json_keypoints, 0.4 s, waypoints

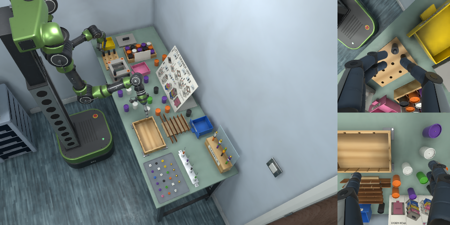R 459 -384 179, 0 0 -100, -9 100 0, 126, tips 0 -75 146, 12 74 147, -12 74 147. L 379 326 104, -2 0 -100, 72 70 -1, 24, tips 0 21 145, 12 -20 147, -12 -20 146. Base. Camera 140 -1304 1669, 27 46 -84, 91 -40 7
{"right": {"points": [458.7, -384.7, 298.8, 464.9, -456.9, 178.5, 452.3, -311.4, 179.1], "thumb": [0.0, -74.9, 145.6], "index": [11.5, 73.7, 146.7], "middle": [-11.5, 73.7, 146.7]}, "left": {"points": [381.3, 326.3, 223.8, 395.0, 341.7, 103.5, 363.6, 310.9, 104.1], "thumb": [0.0, 21.0, 145.3], "index": [11.5, -20.0, 146.6], "middle": [-11.5, -20.0, 146.4]}, "base": [0.0, 0.0, 0.000]}

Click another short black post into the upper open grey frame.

{"right": {"points": [458.5, -384.8, 298.7, 464.7, -457.1, 178.3, 452.1, -311.5, 179.0], "index": [11.5, 73.6, 146.8], "middle": [-11.5, 73.6, 146.8]}, "left": {"points": [380.1, 332.6, 184.7, 395.1, 348.4, 64.6, 363.6, 317.5, 64.7], "thumb": [0.0, 21.2, 145.4], "index": [11.5, -19.9, 146.6], "middle": [-11.5, -20.4, 146.2]}}
